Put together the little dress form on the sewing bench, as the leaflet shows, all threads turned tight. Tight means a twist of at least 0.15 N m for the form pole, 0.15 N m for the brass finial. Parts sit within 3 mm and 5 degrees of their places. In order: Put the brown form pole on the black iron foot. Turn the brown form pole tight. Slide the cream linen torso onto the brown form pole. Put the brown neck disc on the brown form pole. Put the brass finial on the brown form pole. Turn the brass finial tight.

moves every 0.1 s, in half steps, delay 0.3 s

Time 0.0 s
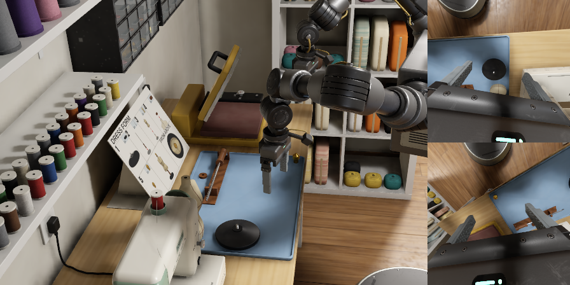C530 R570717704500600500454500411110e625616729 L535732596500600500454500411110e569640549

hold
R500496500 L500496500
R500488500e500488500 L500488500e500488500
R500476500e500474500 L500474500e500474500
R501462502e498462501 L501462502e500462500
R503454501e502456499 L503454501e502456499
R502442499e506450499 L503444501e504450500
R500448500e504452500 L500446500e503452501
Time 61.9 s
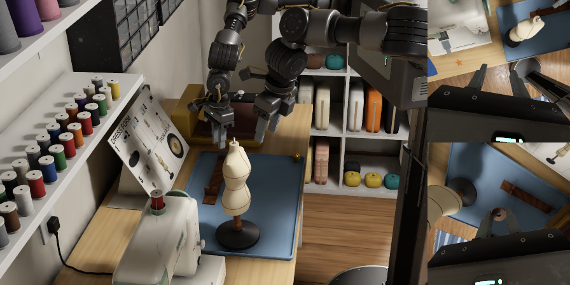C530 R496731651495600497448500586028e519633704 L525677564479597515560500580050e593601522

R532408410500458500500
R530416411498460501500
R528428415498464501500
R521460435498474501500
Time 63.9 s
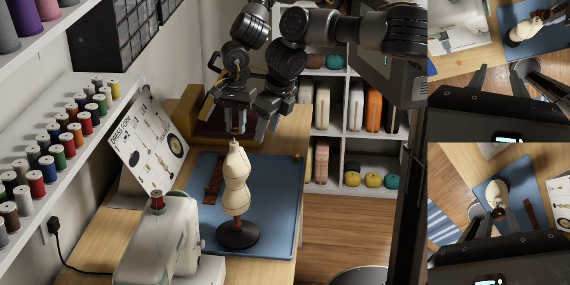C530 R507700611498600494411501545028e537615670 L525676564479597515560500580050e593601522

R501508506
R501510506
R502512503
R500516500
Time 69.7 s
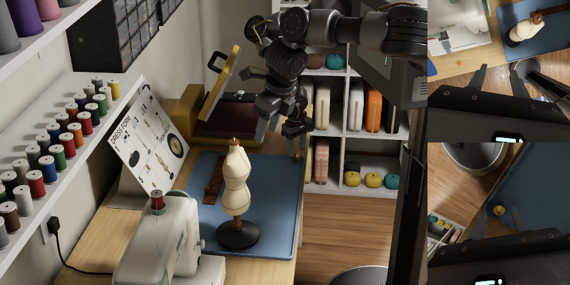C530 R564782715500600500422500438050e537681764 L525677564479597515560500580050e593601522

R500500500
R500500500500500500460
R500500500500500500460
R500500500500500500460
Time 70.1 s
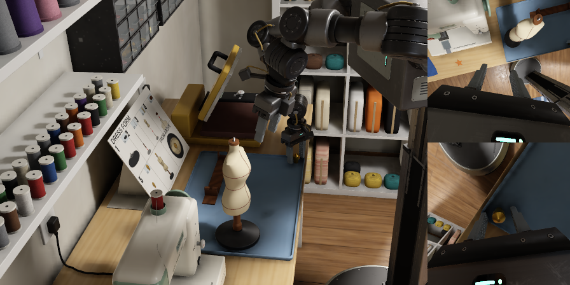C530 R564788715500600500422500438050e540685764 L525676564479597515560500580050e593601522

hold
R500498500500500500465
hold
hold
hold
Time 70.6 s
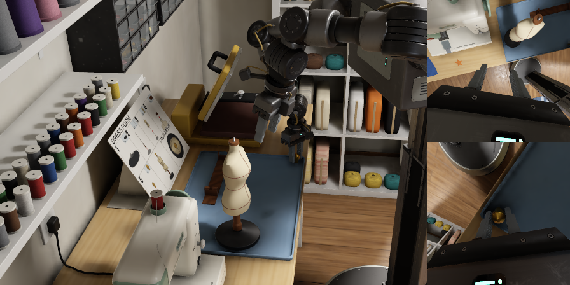C530 R564788715500600500422500438025e540685764 L525677564479597515560500580050e593601522

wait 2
R498478497
R492456491
R476440472
R459432452e447452444
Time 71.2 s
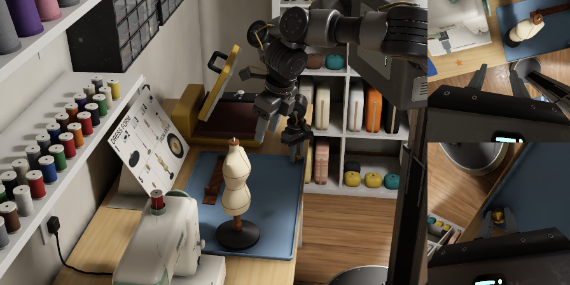C530 R564788715500600500422500438024e540685764 L525677564479597515560500580050e593601522

R446426435
R439424427
R438424423
R439424420
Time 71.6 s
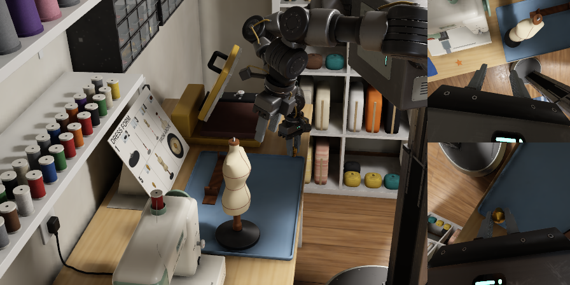C530 R558775708500600500422500438024e530675755 L526676564479597515560500580050e593601522

R441426419
R442426416
R442426416
R443426415e481426427
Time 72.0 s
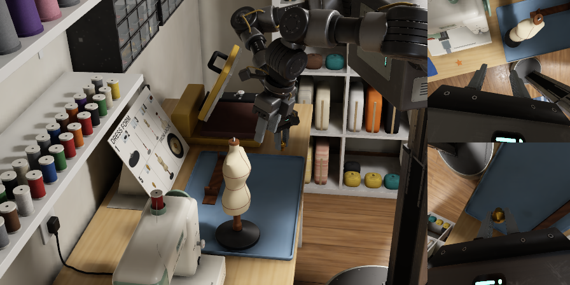C530 R548762694500600500422500438024e523666744 L525677564479597515560500580050e593601522

R445426414e486412420
R448426415e492416423 Le498500501
R449426414
R451428413
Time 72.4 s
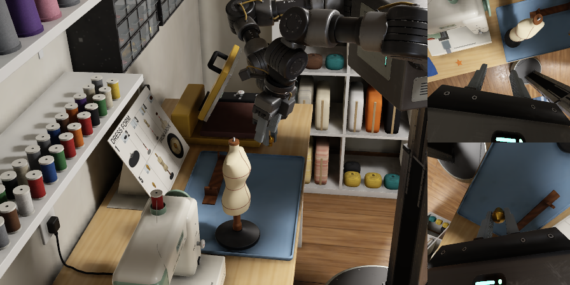C530 R535745675500600500422500438024e518647725 L525677564479597515560500580050e593601522

R451426413e511426423
R450426411e516426420
R452426410e521440419
R456428410e525454422
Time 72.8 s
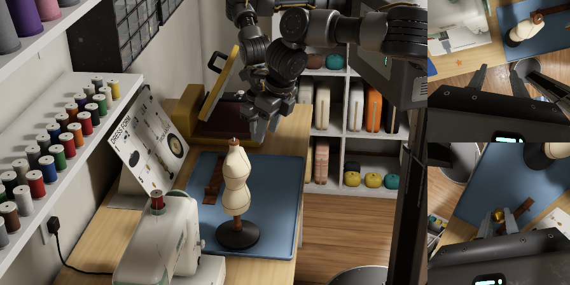C530 R524730657501600500422501438024e518634710 L525677564479597515560500580050e593601522

R456426410
R458428409e544448403
R460430407e553452395
R461432406
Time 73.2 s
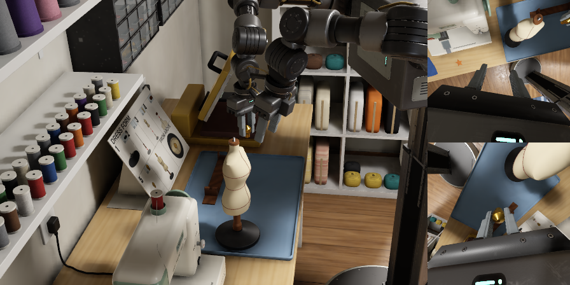C530 R516717641501600500422501438024e522625697 L525677564479597515560500580050e593601522

R469448418
R476466435
R486482462
R492492484
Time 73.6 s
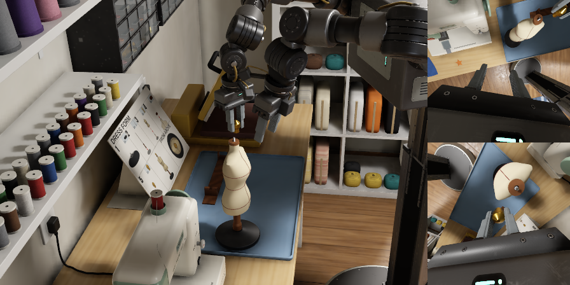C530 R508702622501600501422501438024e532616677 L525676564479597515560500580050e593601522

hold
hold
hold
hold
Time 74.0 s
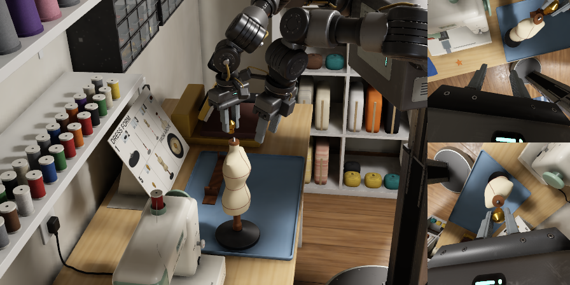C530 R505698613500600500422500438024e540617664 L525677563479597515560500580050e593601522

hold
R508500490
R514502484
R515504482
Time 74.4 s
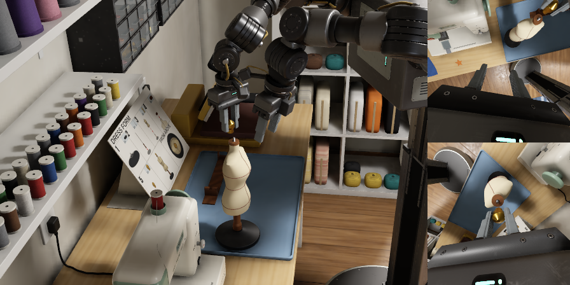C530 R504698613500600500422500438024e540617664 L525677564479597515560500580050e593601522

R510506487
R505506492
R500508500
R496508505
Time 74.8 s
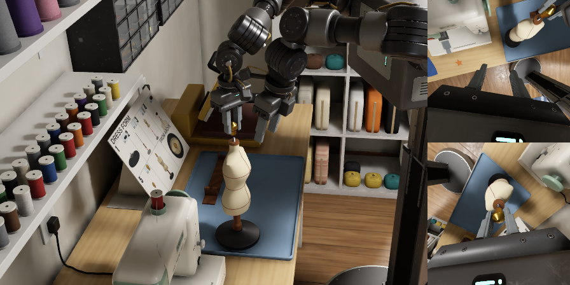C530 R507698610500600500422500438024e542618662 L525677564479597515560500580050e593601522

R497510507
R499512503
R502512499
R502508499
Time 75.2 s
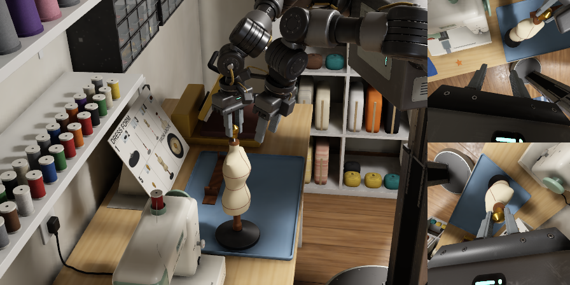C530 R507700610500600500422500438024e541619662 L525677564479597515560500580050e593601522

hold
hold
R500500500500550500500
R500500500500600500500e499510498
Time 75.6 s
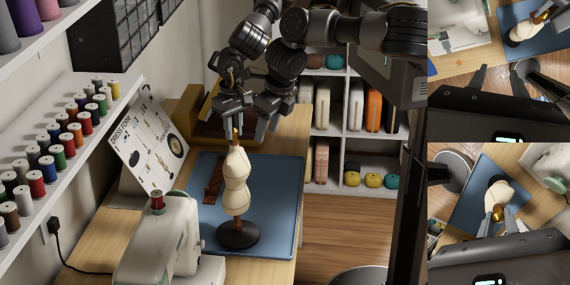C530 R507702610500600500422500438024e541620662 L525677564479597515560500580050e593601522

R502500499500624500500e500502500
R500500500500628500500e500498500
R500500500500628500500e498500501
R500500500500628500500e498502501
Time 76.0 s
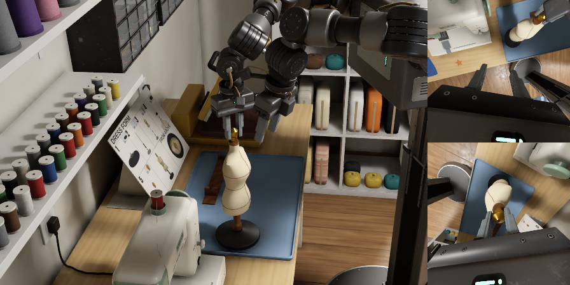C530 R507702610500600500406500466024e541621662 L525677564479597515560500580050e593601522

R500500500500628500500e498500504
R500500500500628500500e498500504
R500500500500628500500e498500504
R500500500500628500500e500500500
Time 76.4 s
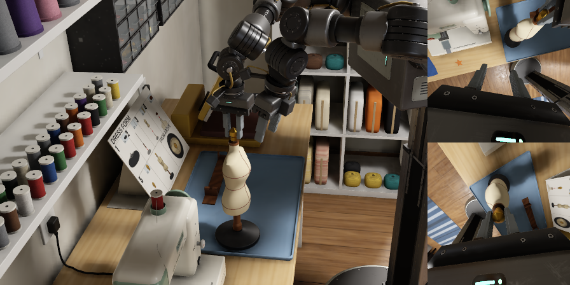C530 R507702610500600500415500552024e540621662 L525676564479597515560500580050e593601522

R500500500500628500500e500500500
R500500500500626500500e500500500
R498500501500628500500e500500500
R498500501500626500500e500500500
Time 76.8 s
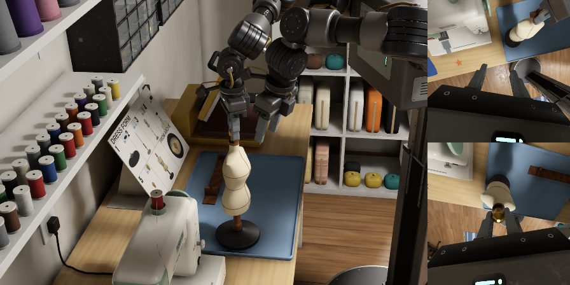C530 R507702610500600500488500599024e540621662 L525677564479597515560500580050e593601522

R500500500500628500500e500500500
R501500502500628500500e501500497
R501502502500628500500e500500500
R501502502500628500500e500500500
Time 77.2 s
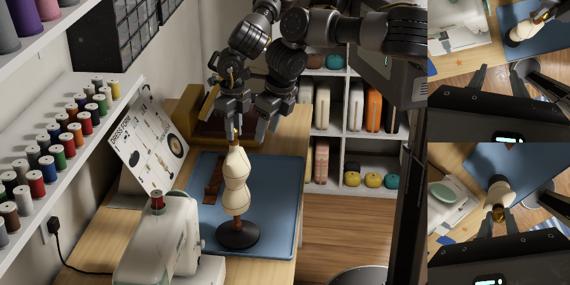C530 R507702610500600500570500571024e540621662 L525677564479597515560500580050e593601522

R501502502500628500500e500500500
R501502502500626500500e501502497
R501502502500626500500e501504497
R501502502500620500510
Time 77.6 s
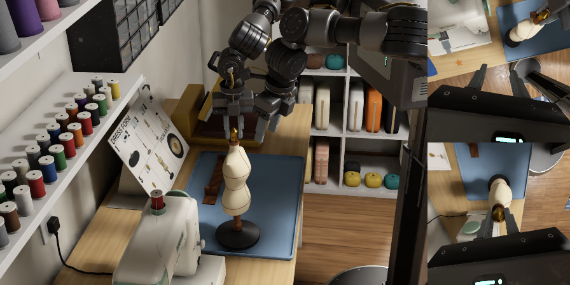C530 R507702610500600500598500478024e540621662 L525677564479597515560500580050e593601522

R501502502500578500500e501506497
R501502502500532500500
hold
R500498500500492500500
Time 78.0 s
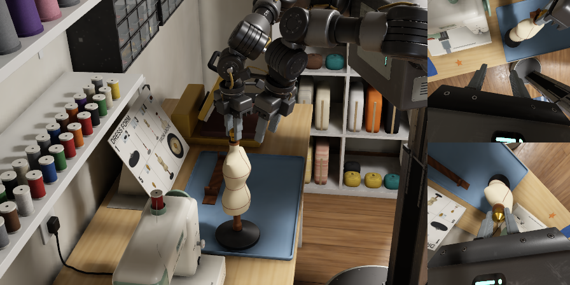C530 R507702610500600500549500413025e540623662 L525677564479597515560500580050e593601522

R500498500500450500500
R500500500500404500500
R500500500500378500500
R500498500500372500500
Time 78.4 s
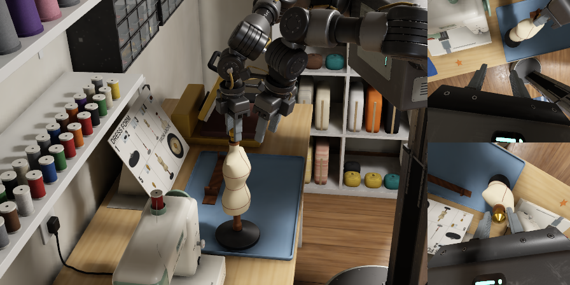C530 R507703610500600500548500412034e540622662 L525676564479597515560500580050e593601522

R500498500500374500500
R501500502500372500500e502486503
R501500502500372500500e499496503
R500500500500374500500e498500501
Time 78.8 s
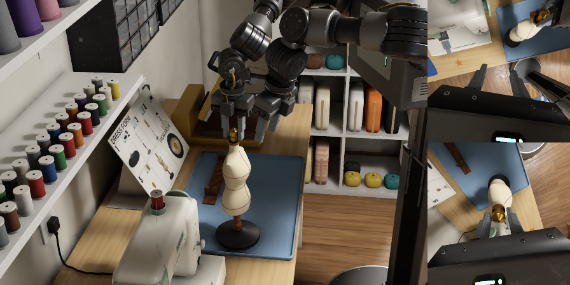C530 R507703610500600500594500466034e541618662 L525677564479597515560500580050e593601522

R500500500500372500500e500500500
R500500500500374500500e500498500
R501500502500374500500e500500500
R500498500500374500500e500500500
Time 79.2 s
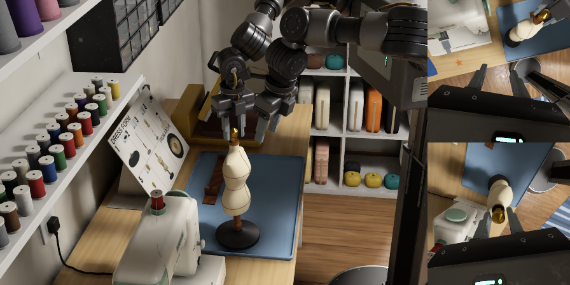C530 R507703610500600500585500553034e541616663 L525677564479597515560500580050e593601522

R500500500500372500500e500502500
R500500500500372500500e502498499
R500500500500374500500e502500499
R500500500500372500500e502500499
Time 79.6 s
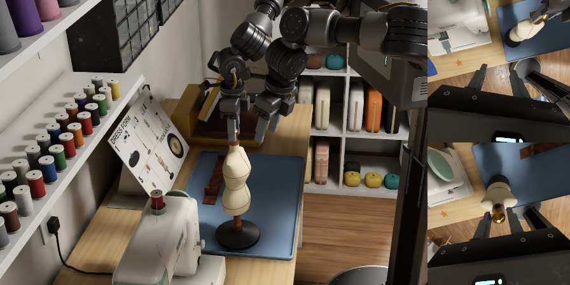C530 R507703610500600500512500599034e541616663 L525677564479597515560500580050e593601522

R501500502500374500500e500500500
R501500502500374500500e500498500
R500498500500374500500e500500500
R500500500500374500500e500502500
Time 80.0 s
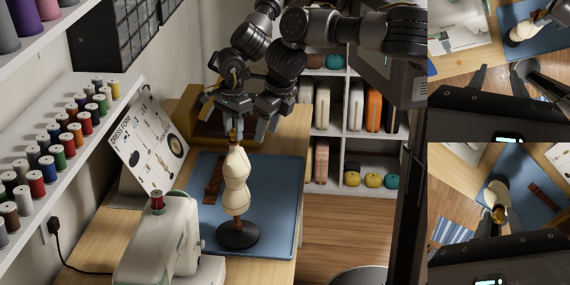C530 R507703610500600500430500571034e542616662 L525677564479597515560500580050e593601522

R500500500500372500500e500502500
R500500500500372500500e500502500
R500498500500374500500
R501500502500380500466
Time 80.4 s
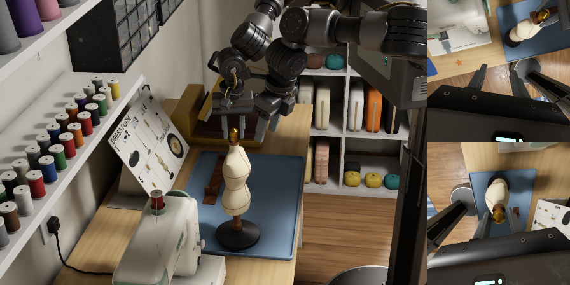C530 R507703610500600500402500479034e542616662 L525677564479597515560500580050e593601522

R501498502500424500500
R501500502500468500500
hold
R500498500500508500500
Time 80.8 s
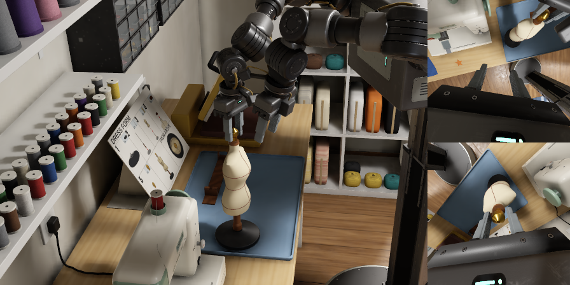C530 R507703610500600500444500417033e543614662 L525677564479597515560500580050e593601522

R500498500500550500500
R500500500500596500500
R500500500500622500500e487536498
R500500500500628500500
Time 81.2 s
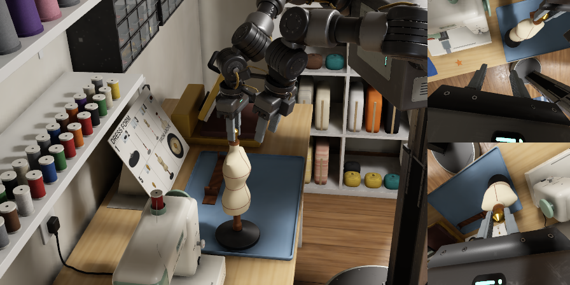C530 R507703610500600500455500411024e543613662 L525677564479597515560500580050e593601522

R500500500500626500500
R500500500500626500500
R500500500500626500500e497510502
R500500500500628500500e499498503
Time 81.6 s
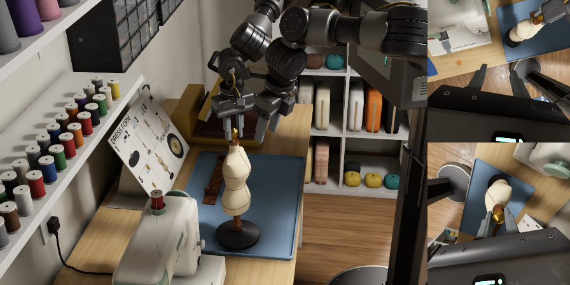C530 R507703610500600500402500478024e541620662 L525676564479597515560500580050e593601522

R501500502500626500500e497494507
R500500500500626500500e498500504
R500500500500626500500e498500504
R500500500500626500500e499498503
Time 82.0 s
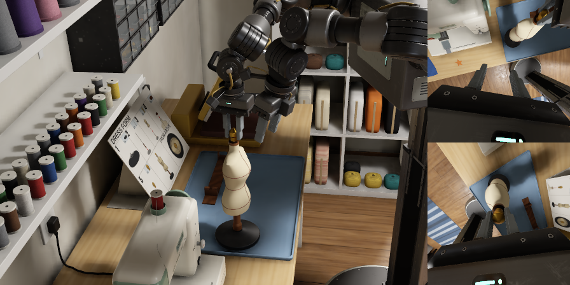C530 R507703610501600500422500562024e540622662 L525677564479597515560500580050e593601522

R500500500500628500500e498500504
R500500500500628500500e498502501
R500500500500628500500e498502501
R500500500500628500500e500500500
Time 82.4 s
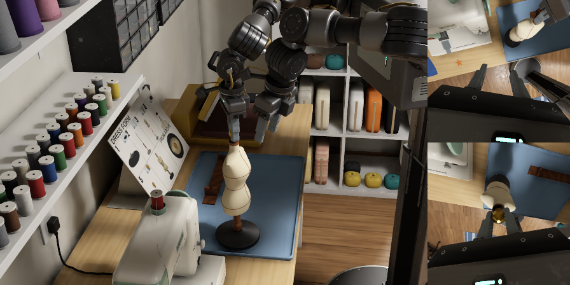C530 R507703610500600500488500599024e540621662 L525677564479597515560500580050e593601522

R500500500500626500500e500500500
R500500500500626500500e500500500
R500500500500628500500e500498500
R500500500500628500500e500500500
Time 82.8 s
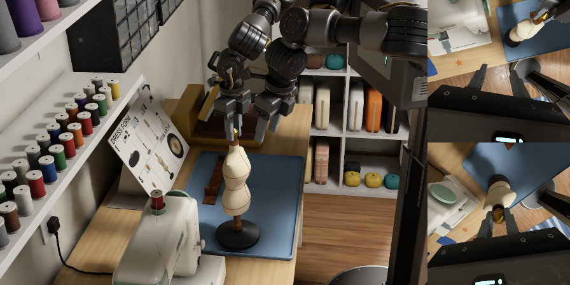C530 R507703610500600500578500563024e540622662 L525677564479597515560500580050e593601522

R500500500500628500500e502500496
R500500500500626500500e500502500
R500500500500628500500e502500496
R501500502500618500500
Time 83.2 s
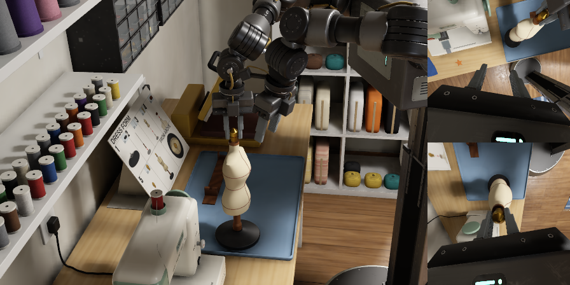C530 R507703610500600500599500489024e540622662 L525676564479597515560500580050e593601522

R501500502500578500500e501504497
R500500500500534500500
hold
hold
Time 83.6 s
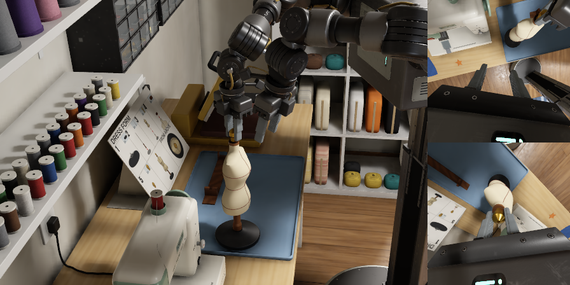C530 R507703610500600500556500417024e540622662 L525677564479597515560500580050e593601522

hold
R500500500500498500510
hold
hold
hold
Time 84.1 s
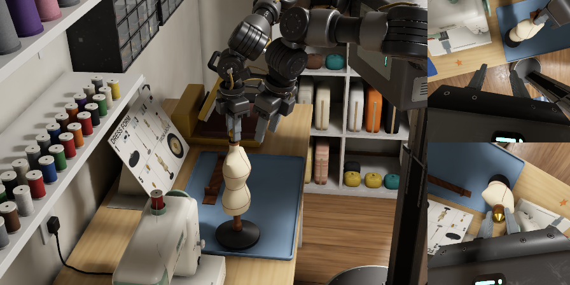C530 R507703610500600500543500410024e540622662 L525676564479597515560500580050e593601522

R501500502500474500500
R501500502500426500500
R500498500500388500500
R500498500500376500500
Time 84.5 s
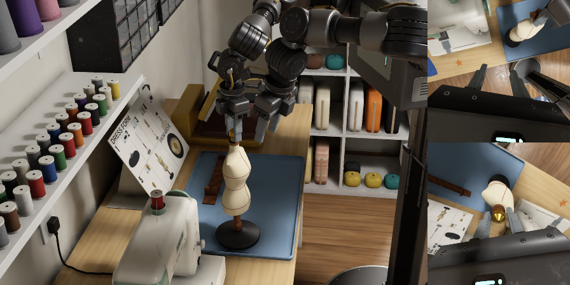C530 R507703610500600500545500411034e540622662 L525677564479597515560500580050e593601522

R501500502500374500500
R501500502500374500500e504482502
R500498500500372500500e501492502
R500498500500372500500e500498500
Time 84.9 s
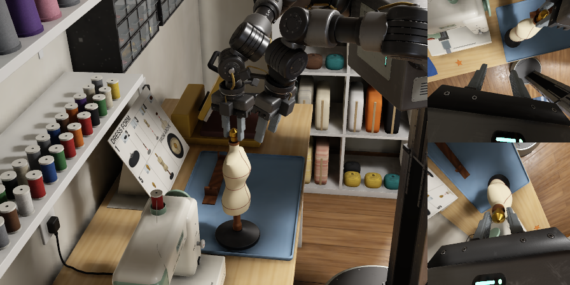C530 R507703610500600500590500456034e541619662 L525677564479597515560500580050e593601522

R500500500500372500500e500500500
R500500500500372500500e500502500
R500500500500372500500e500502500
R501500502500374500500e500500500
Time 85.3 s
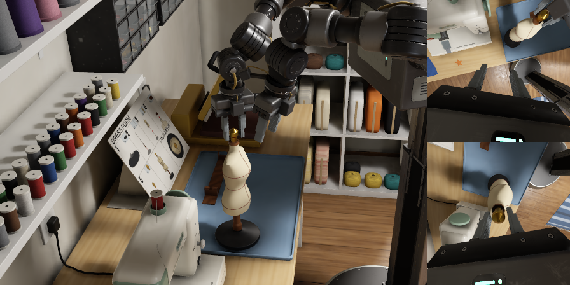C530 R507703610500600500586500552034e541616663 L525677564479597515560500580050e593601522

R500500500500372500500e501498502
R500498500500374500500e501498502
R500500500500372500500e500500500
R500500500500372500500e500500500
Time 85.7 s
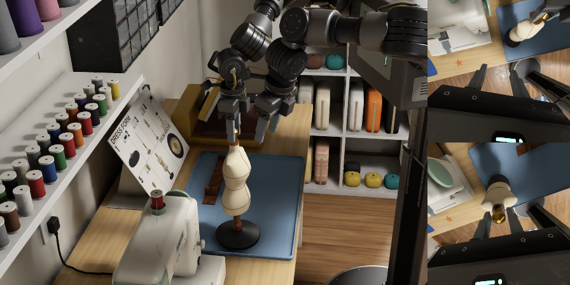C530 R507703610500600500512500599034e542616663 L525677564479597515560500580050e593601522

R501500502500374500500e500500500
R501500502500374500500e502498499
R500498500500374500500e500502500
R500500500500372500500e500500500
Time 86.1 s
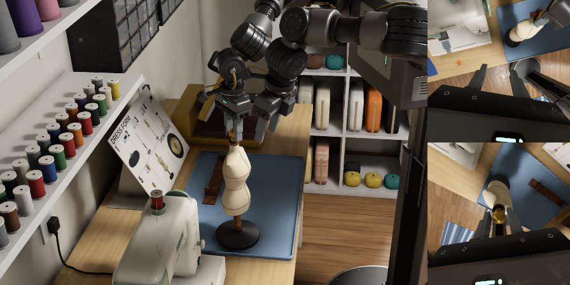C530 R507703610500600500438500579034e542616662 L525676564479597515560500580050e593601522

R500500500500372500500e500500500
R499500503500372500500e502496499
R500500500500372500500e502498499
R500500500500374500500
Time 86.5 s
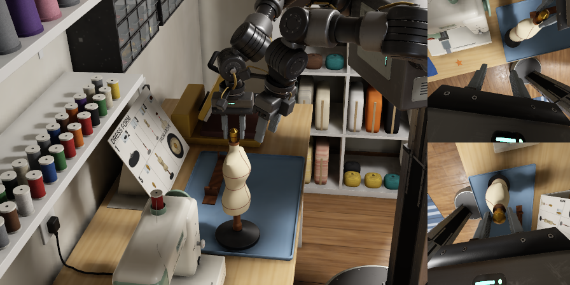C530 R507703610500600500400500491034e542616662 L525676564479597515560500580050e593601522

R500500500500398500466
R501498502500446500500
hold
hold
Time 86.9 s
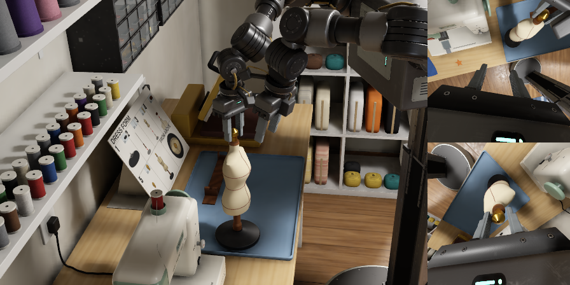C530 R507703610500600500436500423034e542615662 L525677564479597515560500580050e593601522

hold
R498500501500500500500
R500500500500526500500
R500500500500574500500
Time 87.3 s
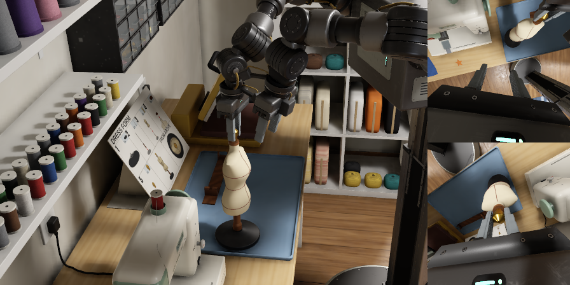C530 R507703610500600500456500410024e543613662 L525677564479597515560500580050e593601522

R498500501500612500500
R498500501500626500500
R500500500500628500500
R501500502500626500500
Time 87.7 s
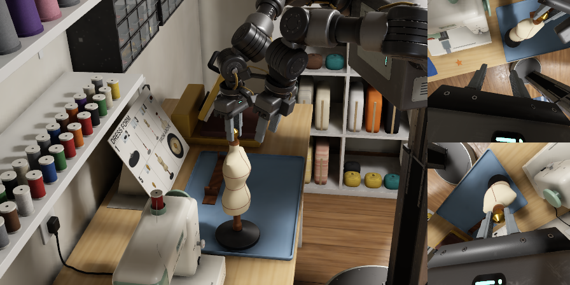C530 R507703610500600500430500429024e543615662 L525677564479597515560500580050e593601522

R501500502500626500500
R501500502500626500500e497510502
R501500502500626500500e497496507
R501500502500626500500e499494503
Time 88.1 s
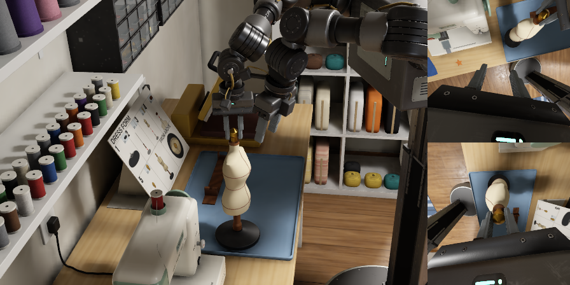C530 R507703610500600500402500522024e540622662 L525677564479597515560500580050e593601522

R501500502500628500500e498500501
R503500501500628500500e498502501
R503500501500628500500e498500504
R502500499500626500500e501496502
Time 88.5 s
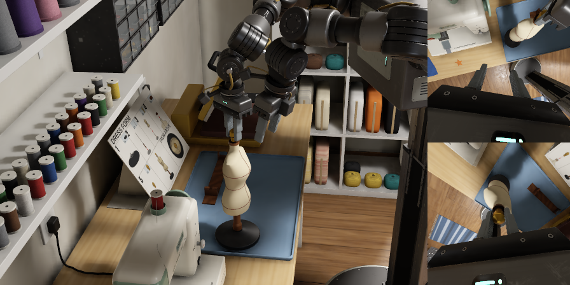C530 R507703610500600500456500590024e540622662 L525677564479597515560500580050e593601522

R502500499500628500500e502498499
R502500499500628500500e500502500
R500500500500626500500e498504501
R500500500500628500500e500500500
